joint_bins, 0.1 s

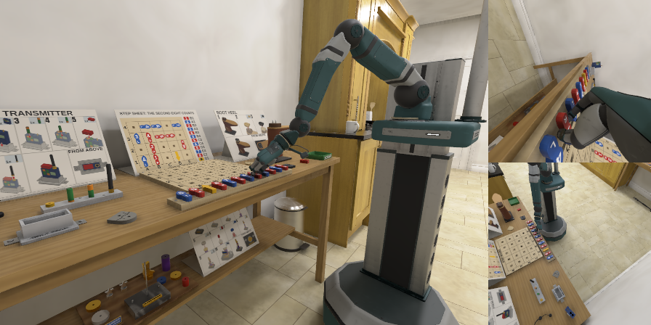R joints 33 50 109 -29 -51, 557 -341 14, 6 -59 -80, 100 9 0, 6, tips 15 31 124, 16 61 125, 6 44 73. Torso joints 672. Base. Camera 1197 288 250, -66 -72 -21, -74 68 1

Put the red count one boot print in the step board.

128 128 128 128 128 0 128 128 128 128 128 128 128 128 127 128 128 128 128
